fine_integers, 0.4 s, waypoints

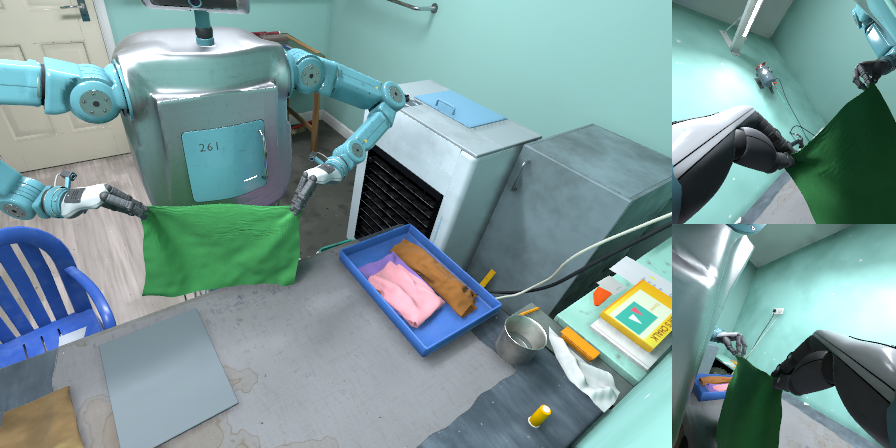R 194 -223 270, 25 79 -56, 61 32 72, 0, tips 13 43 125, 23 49 125, 5 50 127. L 308 94 256, 24 -69 -68, -45 54 -71, 0, tips 11 -42 124, 21 -46 124, 6 -51 127. Base. Camera 945 -253 814, -62 46 -64, 53 84 9
19429,-22318,27017,-10674,-24736,-14152,0,1348,4307,12455,2257,4893,12526,476,5001,12668,30842,9376,25583,-8243,27318,-12405,0,1105,-4159,12446,2134,-4559,12406,601,-5070,12706,0,0,0

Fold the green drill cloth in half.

19424,-22368,27041,-10662,-24743,-14145,0,1783,6774,11365,1939,3302,11784,501,3865,12038,30860,9413,25593,-8237,27325,-12403,0,1788,-6738,11314,1854,-3129,11667,501,-3998,12090,-1,0,0
